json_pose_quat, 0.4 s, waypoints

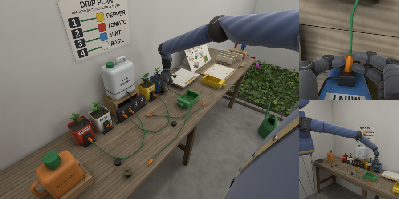R 935 -537 797, -5 0 -100, -19 98 1, 16, tips 0 -20 159, 15 19 160, -15 17 159. Base. Camera 165 292 1566, 61 -51 -61, -65 -76 -2
{"arm": {"position": [0.935, -0.537, 0.797], "rotation": [0.027, 0.095, -0.995, -0.001], "gripper": 0.016, "thumb": [0.000, -0.020, 0.159], "index": [0.015, 0.019, 0.160], "middle": [-0.015, 0.017, 0.159]}, "base": [0.000, 0.000, 0.000]}

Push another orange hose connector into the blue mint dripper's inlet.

{"arm": {"position": [0.929, -0.534, 0.819], "rotation": [0.027, 0.104, -0.994, -0.001], "gripper": 0.029, "thumb": [0.000, -0.026, 0.159], "index": [0.015, 0.025, 0.160], "middle": [-0.015, 0.028, 0.160]}}
